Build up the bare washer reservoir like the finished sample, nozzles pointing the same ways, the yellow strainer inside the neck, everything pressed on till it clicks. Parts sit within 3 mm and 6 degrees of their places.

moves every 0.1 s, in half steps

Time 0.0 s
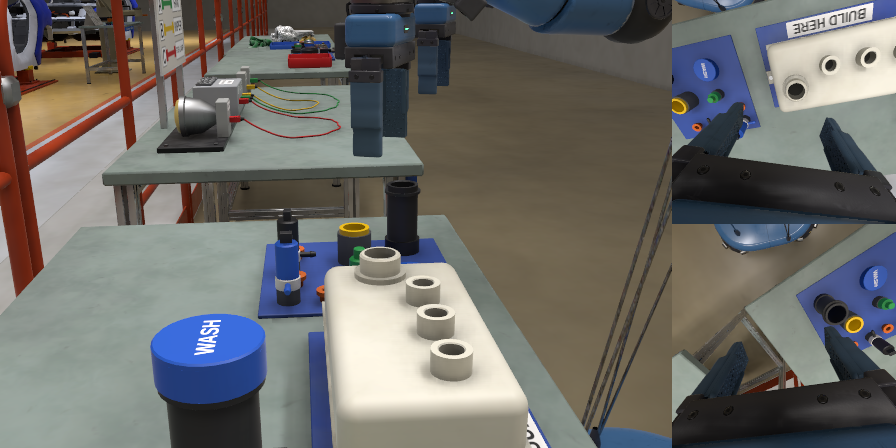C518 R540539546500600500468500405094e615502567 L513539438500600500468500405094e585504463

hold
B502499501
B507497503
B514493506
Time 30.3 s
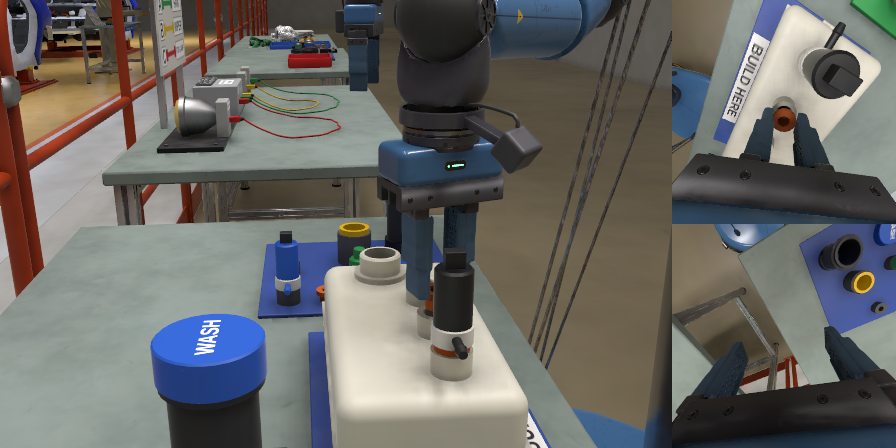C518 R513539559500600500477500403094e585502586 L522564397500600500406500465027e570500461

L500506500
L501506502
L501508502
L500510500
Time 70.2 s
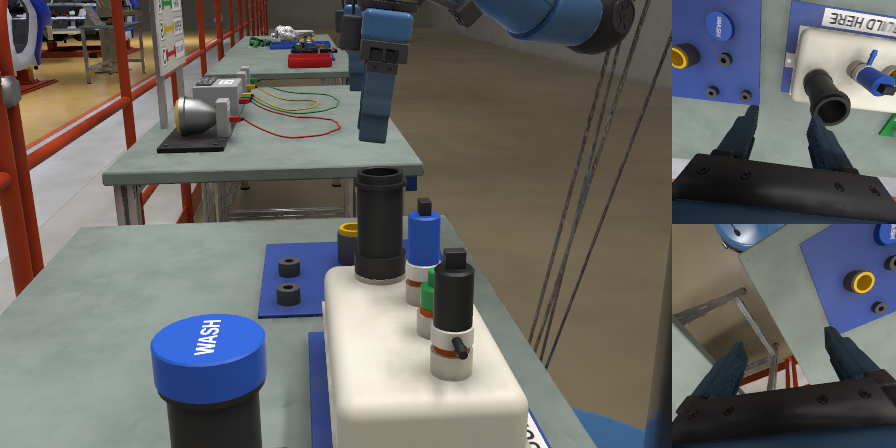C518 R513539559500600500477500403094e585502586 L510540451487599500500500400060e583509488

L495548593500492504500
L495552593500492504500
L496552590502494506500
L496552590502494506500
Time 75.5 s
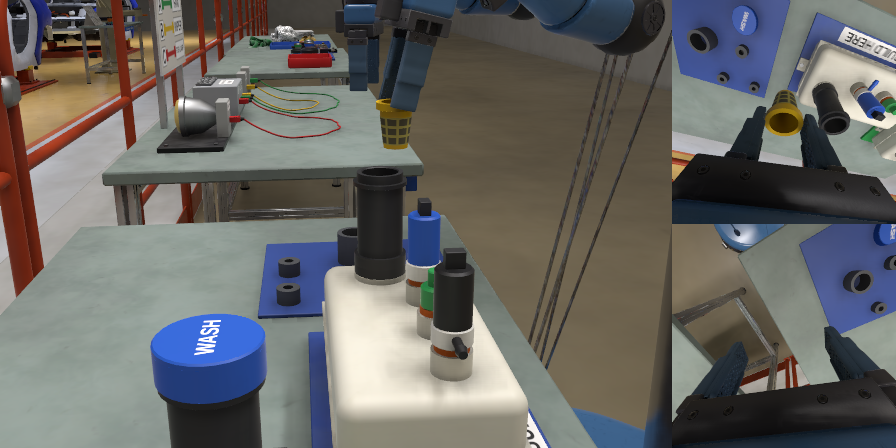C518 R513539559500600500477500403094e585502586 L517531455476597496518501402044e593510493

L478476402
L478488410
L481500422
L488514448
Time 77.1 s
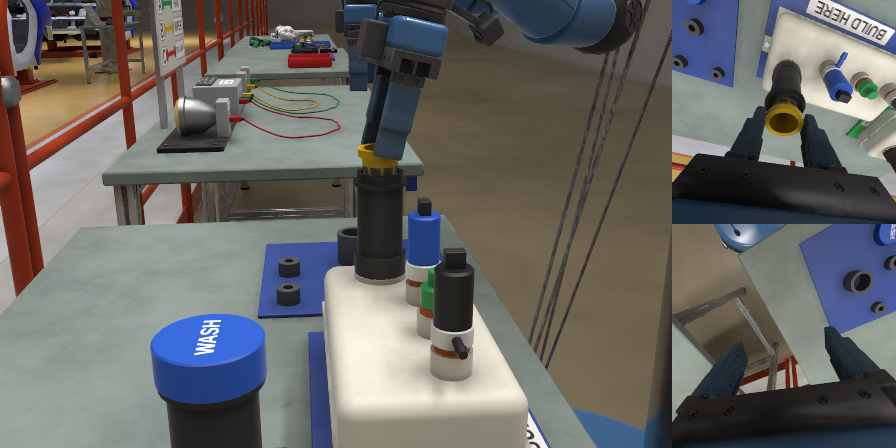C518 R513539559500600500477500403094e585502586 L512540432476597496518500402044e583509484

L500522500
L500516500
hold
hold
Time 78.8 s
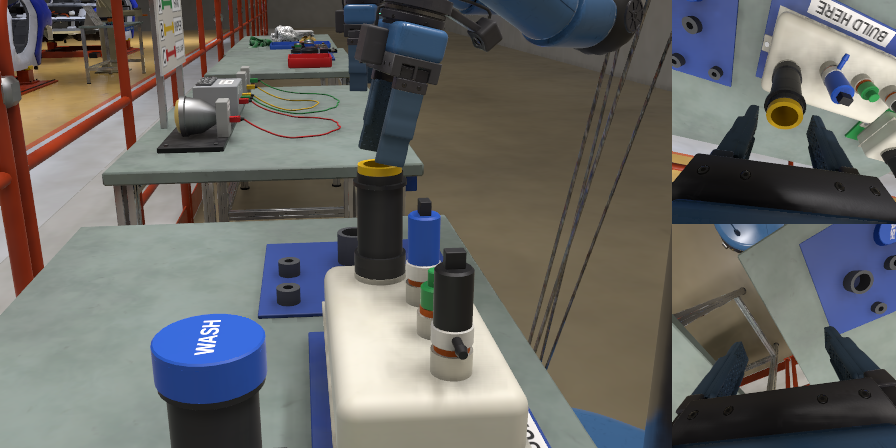C518 R513539559500600500477500403094e585502586 L512540432476597495521500402060e583509484

L512462542500482500512
L516488566501476497500
L521516584501474497500
L523536588502474499500
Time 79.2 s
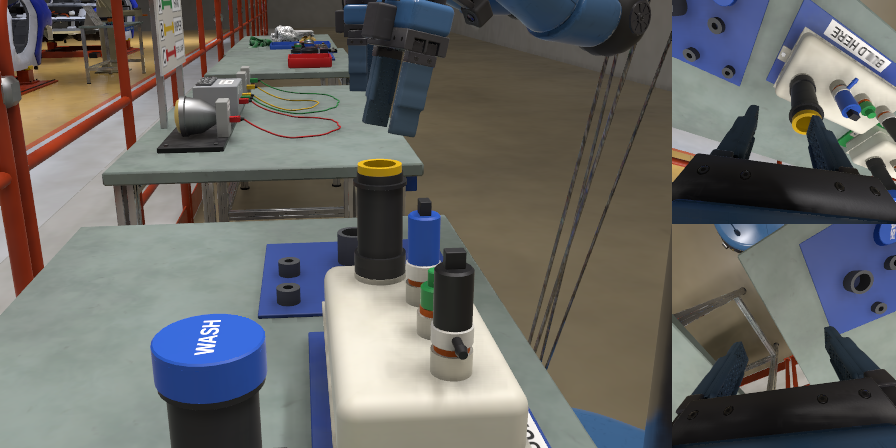C518 R513539559500600500477500403094e585502586 L515537446479597491537500407065e590510491

L522546586502474499500
L519554583502474499500
L519558578502474499500
L520564575502472499500
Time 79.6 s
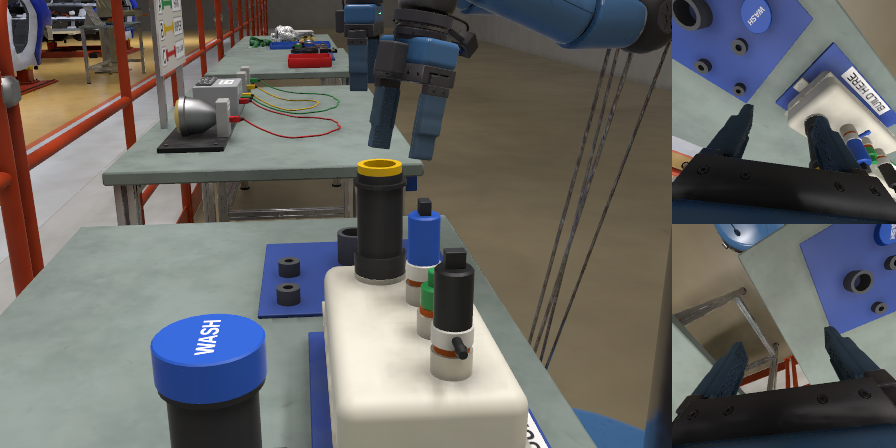C518 R513539559500600500477500403094e585502586 L520549464482598488555500417072e603510498

L518568574502472499500
L519570571502474499500
L518574565503474501500
L513582558503472501500
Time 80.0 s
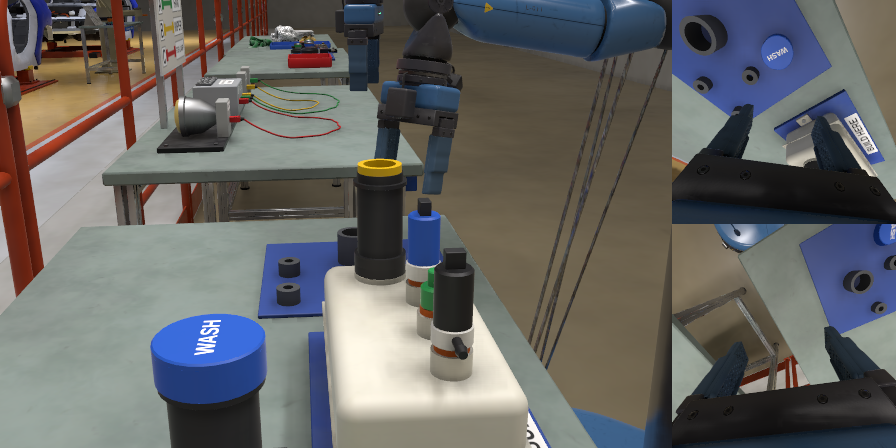C518 R513539559500600500477500403094e585502586 L523564480486598485571500430072e611509496

L512588549502474499500
L508586535503476501500
L507582522503480501500
L505564511503486501500
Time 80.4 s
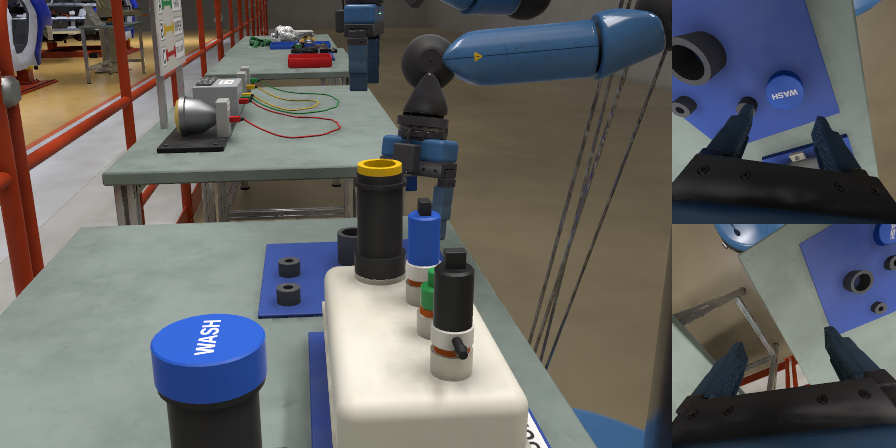C518 R513539559500600500477500403094e585502586 L526584488489598483583500444072e610509494

L500540504503492501500
L499518503500496500500
L500504500500498500500
hold
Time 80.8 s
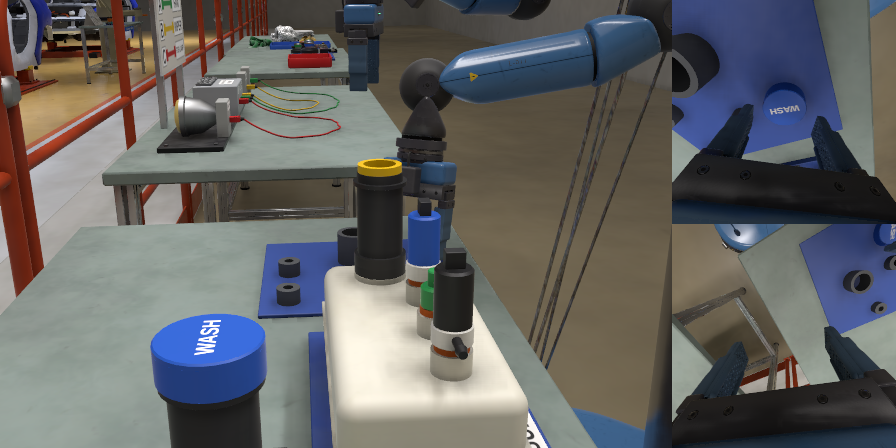C518 R513539559500600500477500403094e585502586 L526589489490598483585500448072e608509494

hold
L501512502
L501526502
L500530500
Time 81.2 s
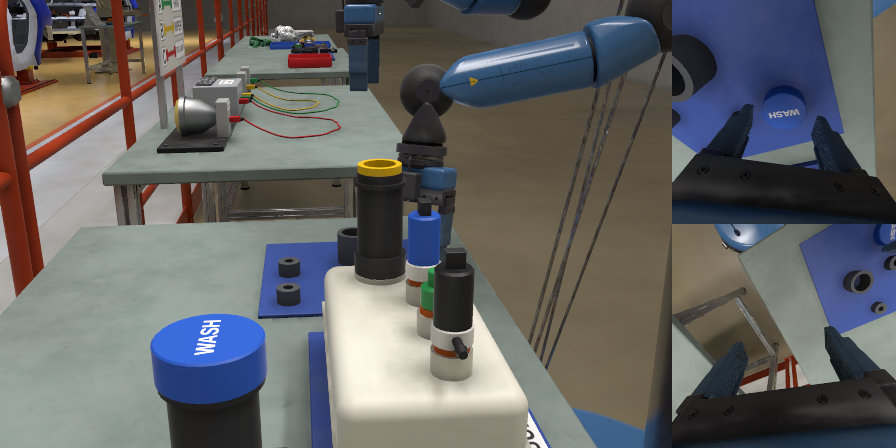C518 R513539559500600500477500403094e585502586 L526592489490598483585500448072e607509494

L500530500502500499460
L500524500502500499460
L500516500500500500460
L501508502
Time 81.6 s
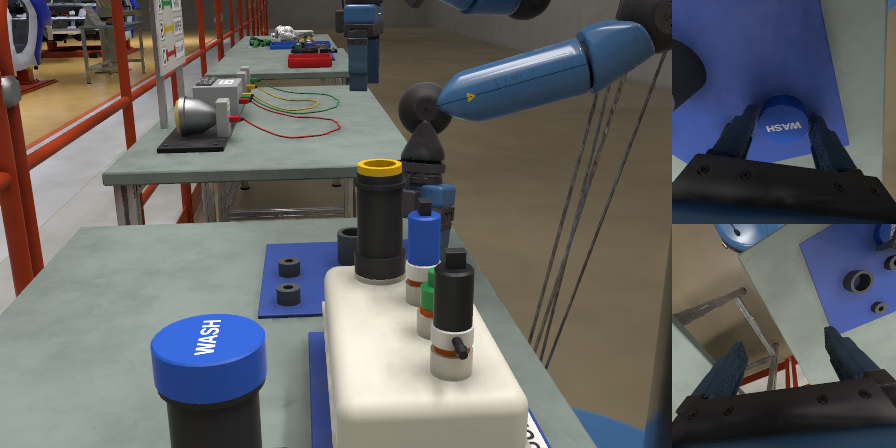C518 R513539559500600500477500403094e585502586 L526598489490598484586500448058e605510494

L501502502500500500460
L502502499500500500490
L502502499500500500490
L502502499500500500490
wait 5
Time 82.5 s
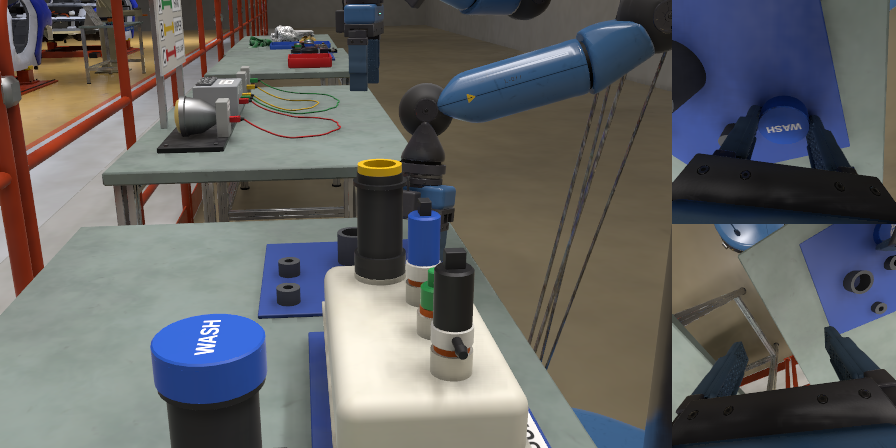C518 R513539559500600500477500403094e585502586 L526598489490598484586500448057e605510494

L500480500500506500500
L500454500500512500500
L500424496500520500500
L498402489500530500500
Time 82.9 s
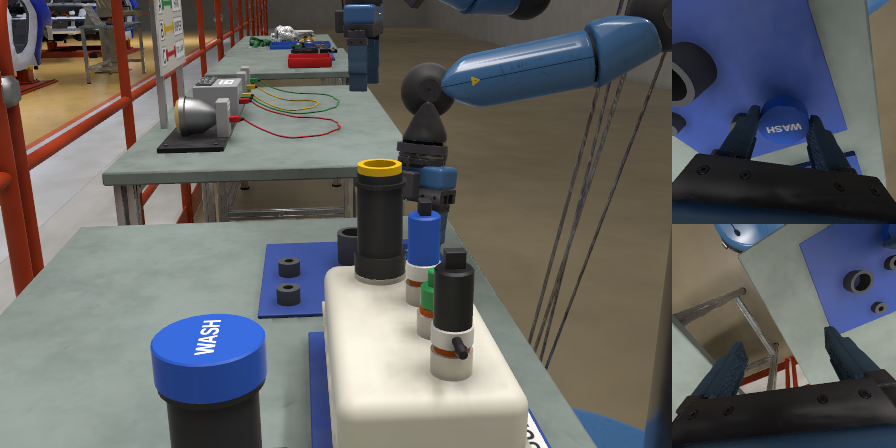C518 R513539559500600500477500403094e585502586 L526588489489598485580500440057e609509494

L496394483500538500500
L493396478500542500500
L489398464499544498500
L487404454499544498500
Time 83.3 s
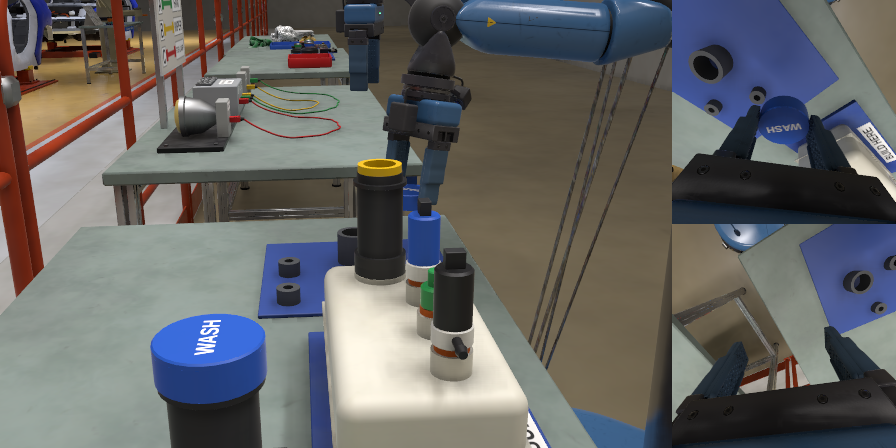C518 R513539559500600500477500403094e585502586 L524565483484598489558500419057e613508496

L483414440500544500500
L482422426500544500500
L481430417499544498500
L477438412497544499500
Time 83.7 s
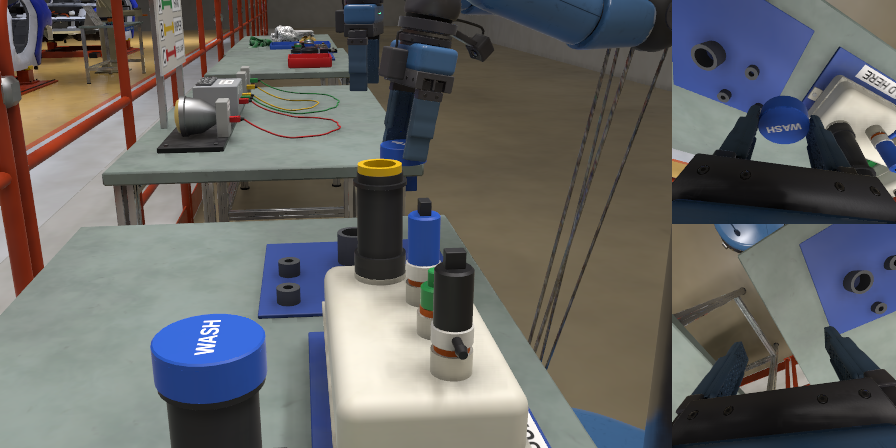C518 R513539559500600500477500403094e585502586 L521547468482598496527501404057e604510498

L477444408497544499500
L477450405499544498500
L478458402499544498500
L478468402500542500500
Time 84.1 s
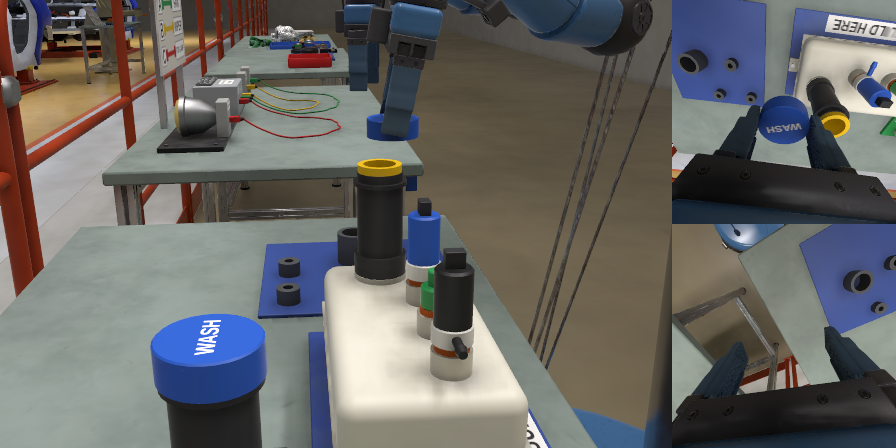C518 R513539559500600500477500403094e585502586 L516536448481598502493500400057e587510489

L480488413500538500500
L484506427498534501500
L492522458498524501500
L498528485497514499500
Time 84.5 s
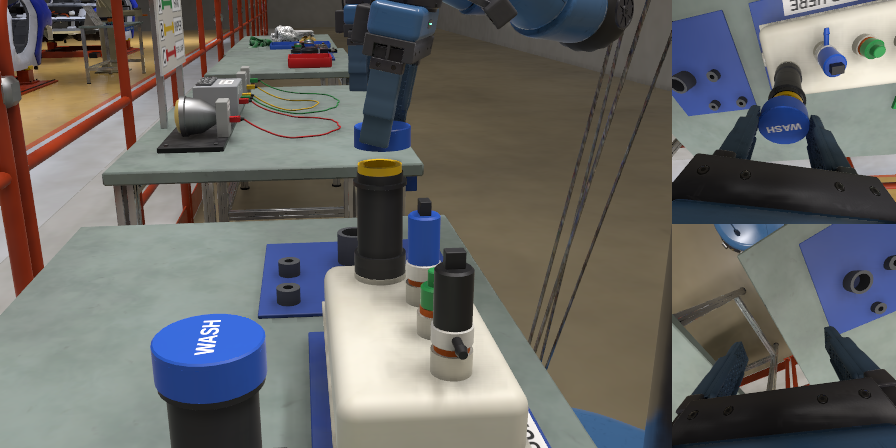C518 R513539559500600500477500403094e585502586 L512537432482598507469501405057e578507479

L499518498
hold
L501500502
hold
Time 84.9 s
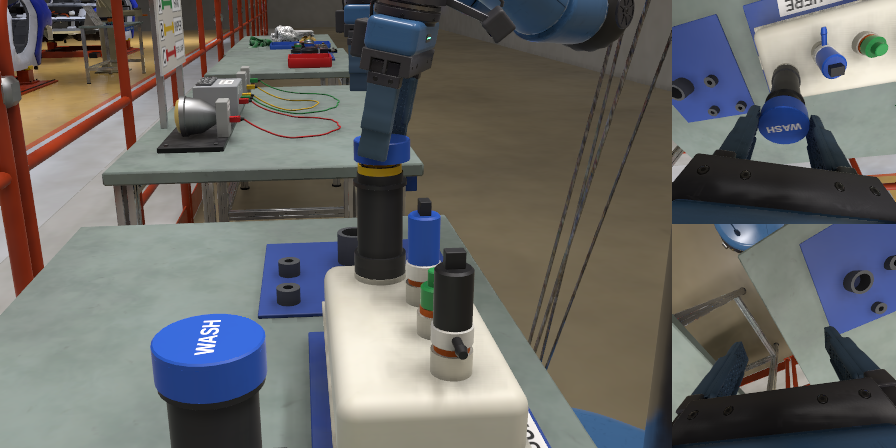C518 R513539559500600500477500403094e585502586 L512540432483598506466500406057e578507479

hold
L497502499
L496504500
L497506502
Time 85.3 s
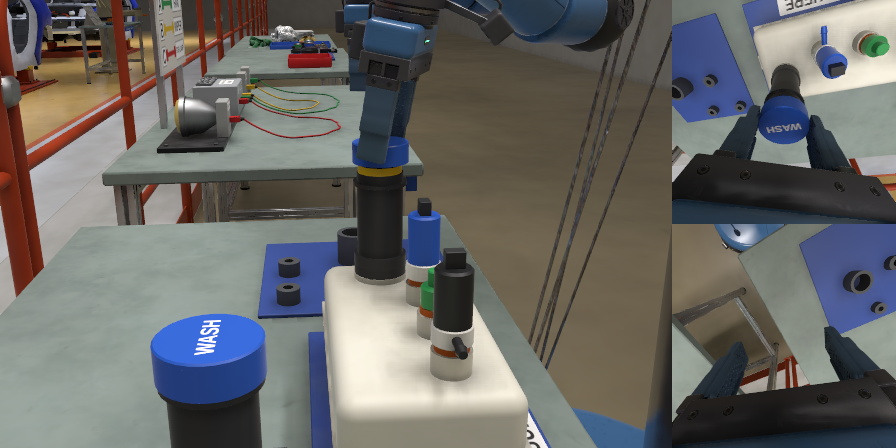C518 R513539559500600500477500403094e585502586 L512540432483598506466500406057e578507479

L498508501
L501510502
L503510501
L502510499
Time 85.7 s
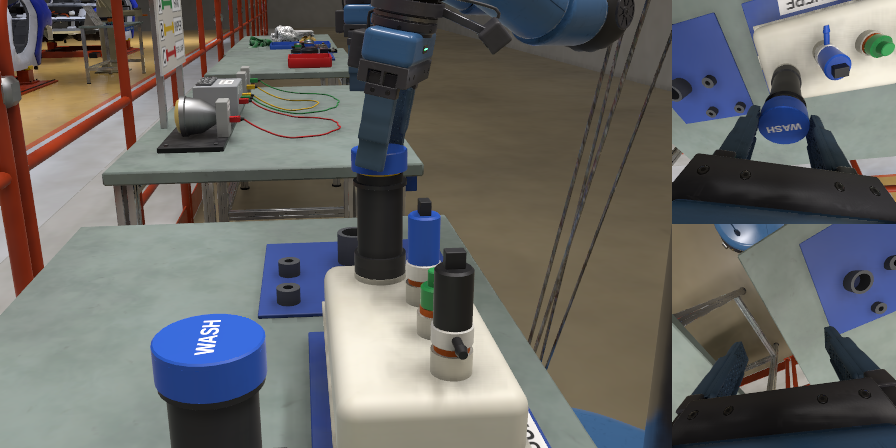C518 R513539559500600500477500403094e585502586 L512542432483598506466500406057e579507480

L500510500
L500510500
L500510500
L500510500
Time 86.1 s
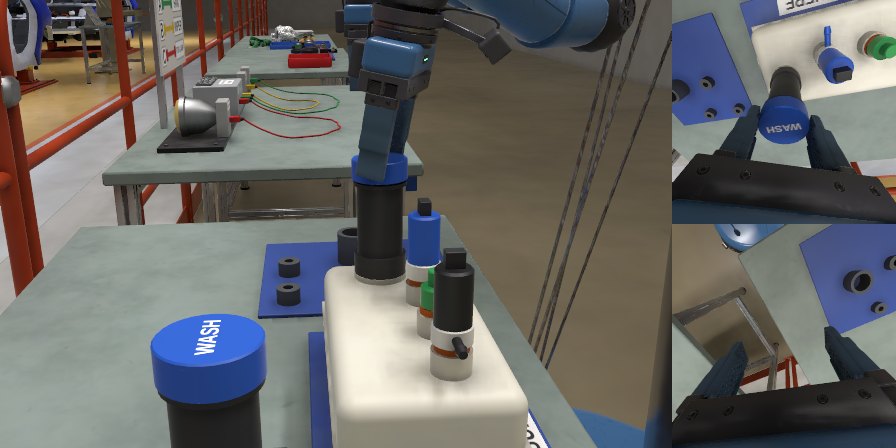C518 R513539559500600500477500403094e585502586 L511545432483598506466500406057e579508480

L500510500
L500516500
L500518500
L500518500
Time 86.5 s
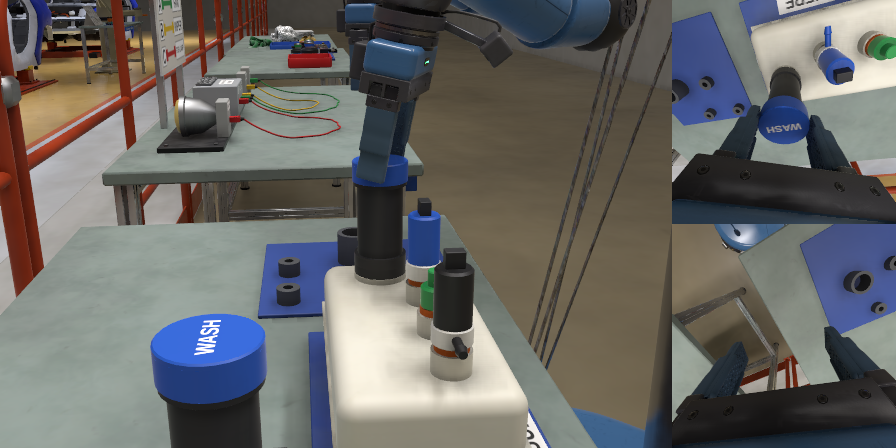C518 R513539559500600500477500403094e585502586 L512545432482598506466500406057e579508480

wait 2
L500512500502500499515
L500506500
L500504500
hold
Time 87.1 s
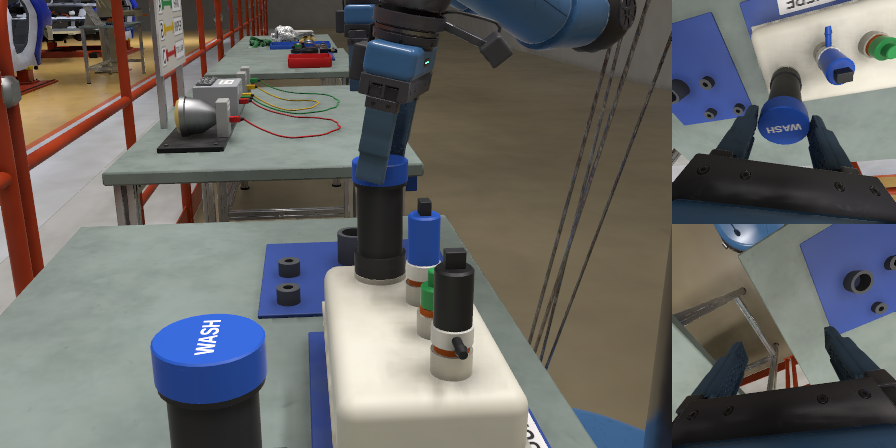C518 R513539559500600500477500403094e585502586 L512545432482598507466500406068e579508480

hold
hold
hold
hold
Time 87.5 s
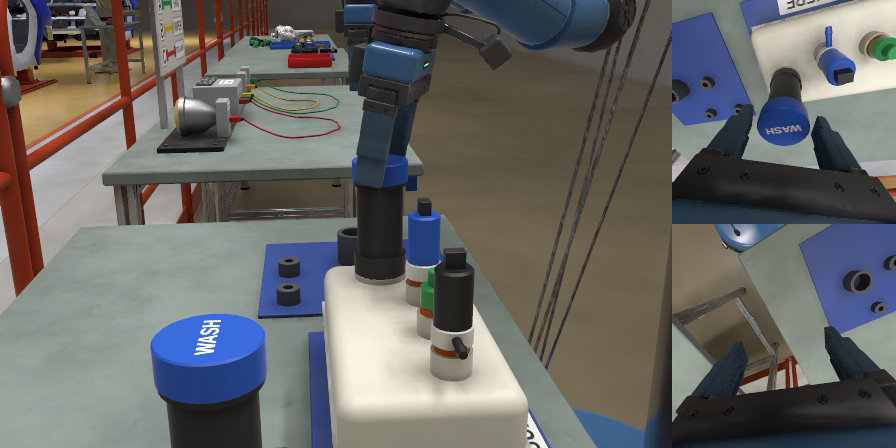C518 R513539559500600500477500403094e585502586 L512546432482598507466500406072e579508480

hold
hold
L500482500
L497460502498500501500
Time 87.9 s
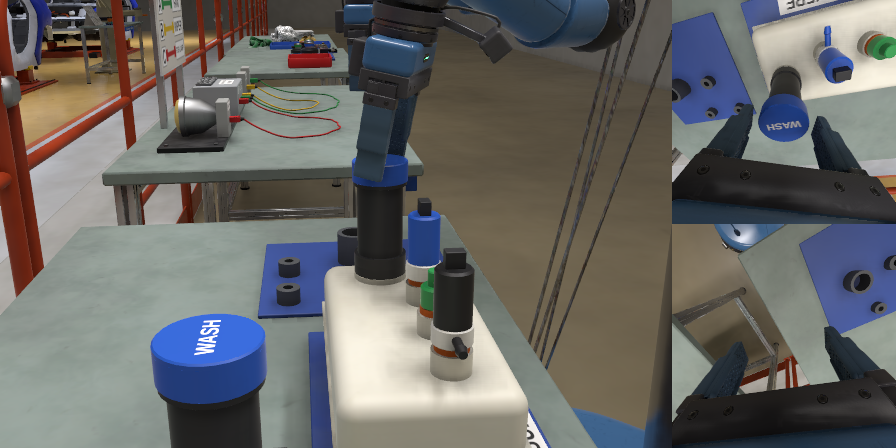C518 R513539559500600500477500403094e585502586 L511543432482598507466500406072e579508480

L485444510
L469438518500500500522
L448456531
L438480544
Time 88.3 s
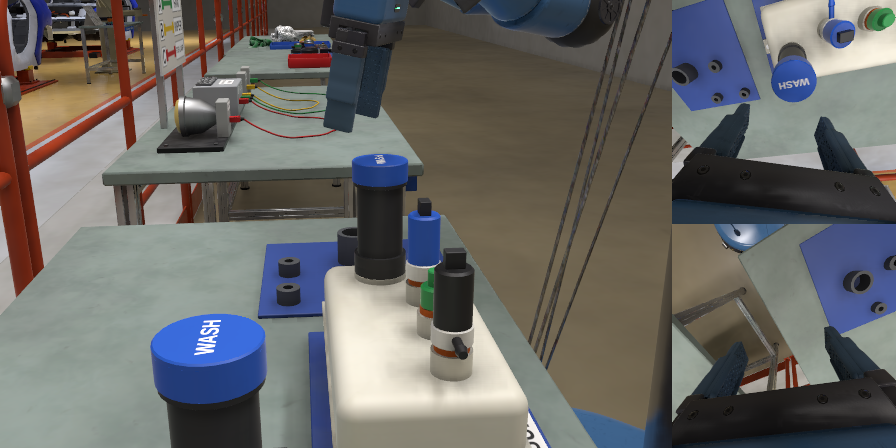C518 R513539559500600500477500403094e585502586 L503532437482598506466500406087e573506478

L451496560
L474502574
L502506582
L521508577
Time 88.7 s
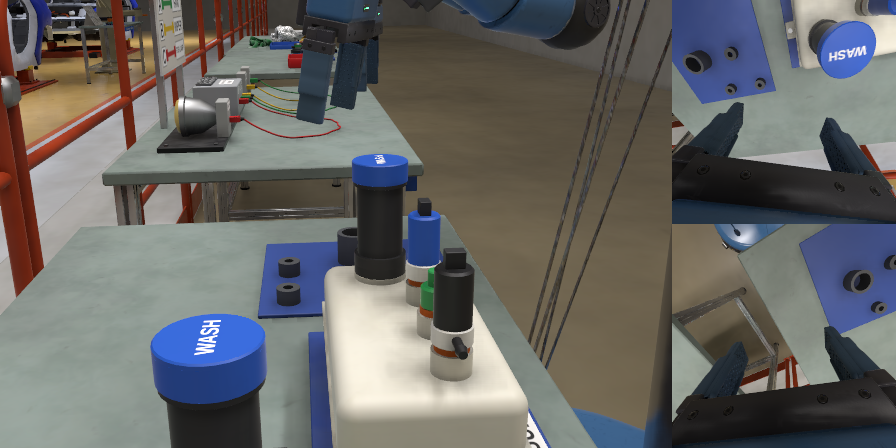C518 R512539559500600500477500403094e585502586 L499533454482598506466500406094e573507483

L521516555
L511520529
L502514511
hold
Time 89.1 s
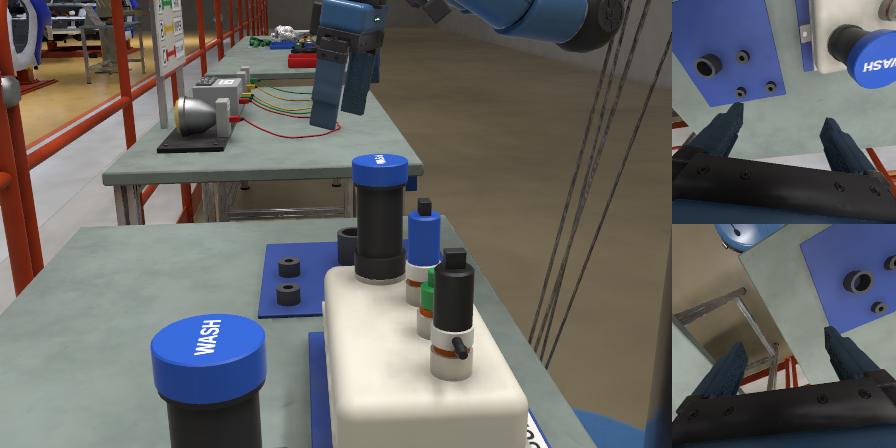C518 R513539559500600500477500403094e585502586 L501536460482598506466500406094e579508487

hold
hold
hold
hold
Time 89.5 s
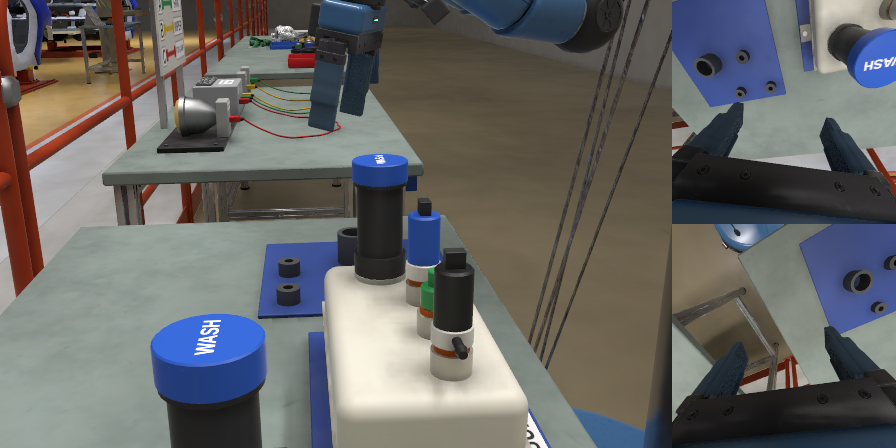C518 R513539559500600500477500403094e585502586 L501536459482598506466500406094e579508487

L503498501
L503498501
hold
hold
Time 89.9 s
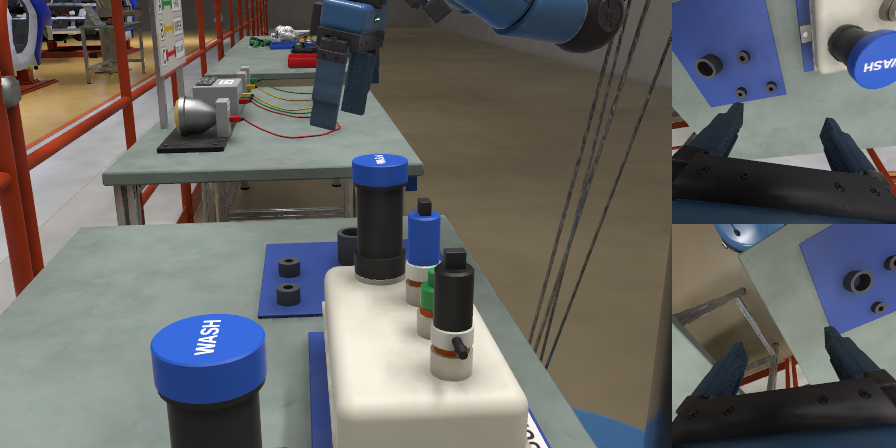C518 R513539559500600500477500403094e585502586 L501536460482598506466500406094e579508487

hold
L501500502
hold
hold
hold
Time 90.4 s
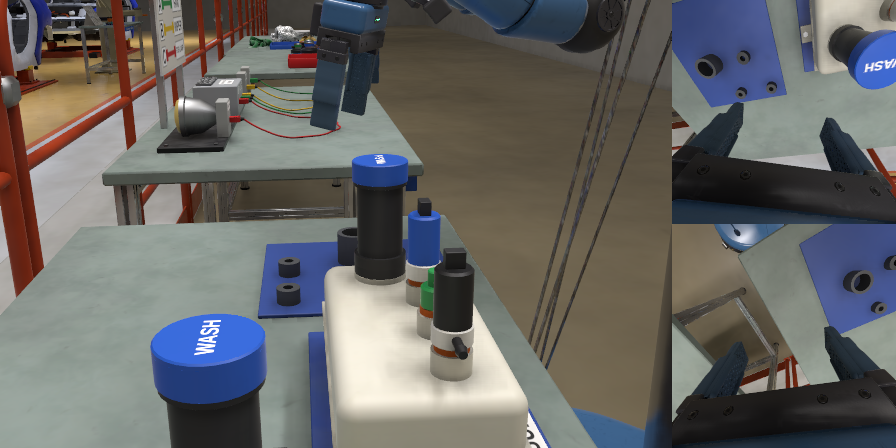C518 R513539559500600500477500403094e585502586 L501536460482598506466500406094e579508487

hold
hold
hold
hold
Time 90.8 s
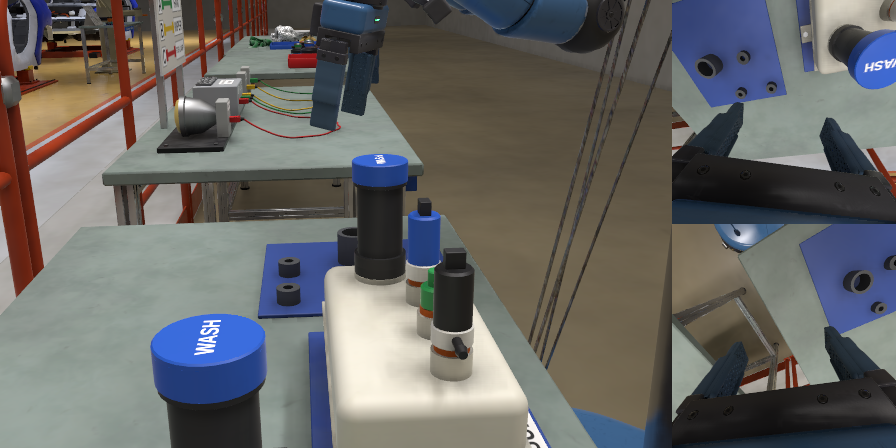C518 R513539559500600500477500403094e585502586 L501536460482598506466500406094e579508487

hold
hold
hold
hold
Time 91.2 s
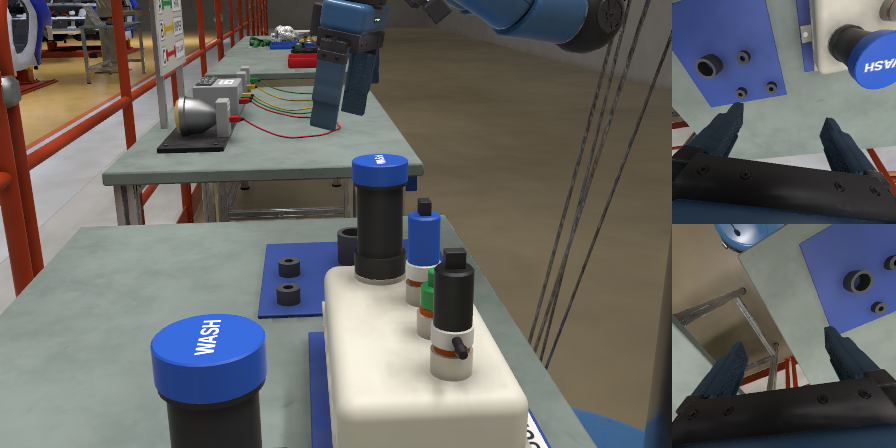C518 R513539559500600500477500403094e585502586 L501536460482598506466500406094e579508487

done
